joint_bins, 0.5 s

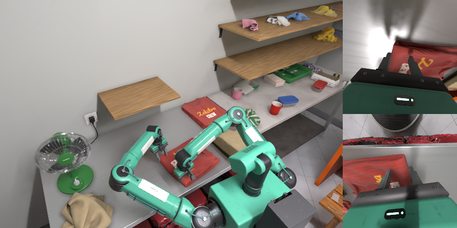R joints 124 -10 -101 100 -62 78 88, 369 165 906, 9 -12 -99, -24 96 -14, 50. L joints 115 44 -111 96 -59 83 -120, 575 213 905, -17 -18 -97, 24 -96 14, 50. Torso joints 458. Base. Camera -290 575 1974, 71 -35 -61, -44 -90 1

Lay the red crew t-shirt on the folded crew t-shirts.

125 126 124 129 125 124 130 117 127 128 123 129 127 123 126 115 128 128 128 128
